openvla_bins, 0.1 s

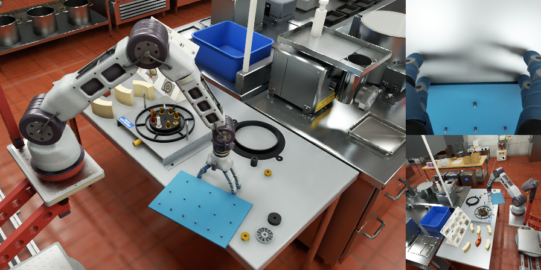R 60 173 1340, -3 76 65, 85 36 -38, 126, tips 19 -74 146, 18 74 146, -18 74 146, -18 -74 147. Base. Camera 1012, 3 -76 -65

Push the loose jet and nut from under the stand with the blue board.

128 128 128 128 128 128 254 128 128 128 128 128 128 128 128 128 128 128 128 128 128 128
